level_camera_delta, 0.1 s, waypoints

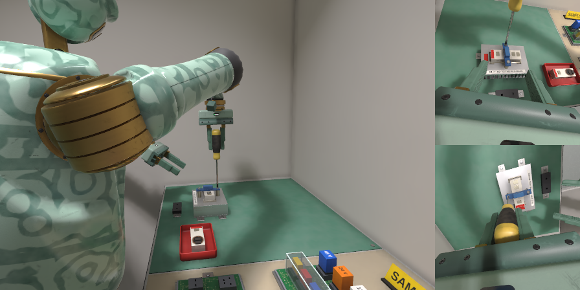R -8 171 855, 0 100 -7, -99 0 -11, 29. L -140 246 862, 82 56 -10, -12 0 -99, 70. Base. Camera 388, -1 19 98, 100 3 0

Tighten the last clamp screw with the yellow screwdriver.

R500496500500494500471 L500500500500500501500 B500500500
